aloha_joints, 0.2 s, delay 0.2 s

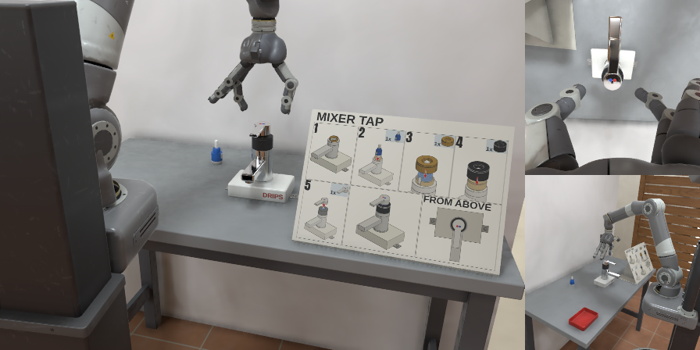R joints 18 21 -8 93 -19 78 -133, 558 -231 247, 0 0 -100, 12 99 0, 87, tips 0 -59 176, 30 123 159, 0 51 178, -30 123 159. Torso joints 713. Camera -601 -402 528, 92 13 -38, 15 -99 1
[0.319, 0.365, -0.146, 1.624, -0.332, 1.368, -2.316, 0.57, 0.000, -0.059, 0.176, 0.030, 0.123, 0.159, 0.000, 0.051, 0.178, -0.030, 0.123, 0.159, 0.713]

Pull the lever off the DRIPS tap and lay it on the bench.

[0.320, 0.373, -0.145, 1.642, -0.320, 1.336, -2.304, 0.45, 0.000, -0.047, 0.176, 0.030, 0.125, 0.157, 0.000, 0.042, 0.178, -0.030, 0.125, 0.157, 0.713]
